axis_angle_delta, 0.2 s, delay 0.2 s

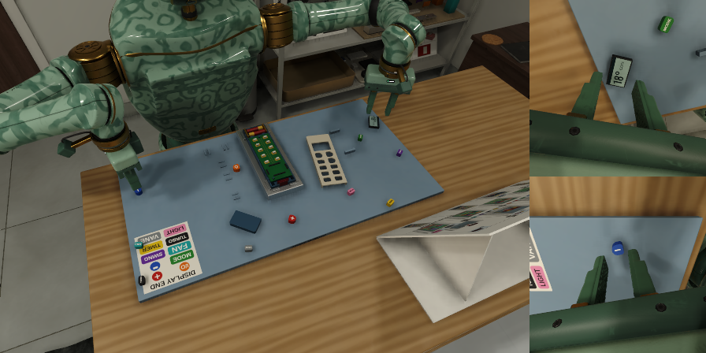R 431 -245 864, 0 0 -100, -99 -17 0, 26. L 463 406 862, 0 0 -100, -56 -83 0, 38. Base. Camera 989 -180 1468, -57 27 -78, 42 91 0

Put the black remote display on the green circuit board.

right position: 0.0 0.0 0.0
left position: -0.1 -0.1 -2.6; rotation: 0.37 0.70 -0.61 0.5
base: 0.0 0.0 0.0
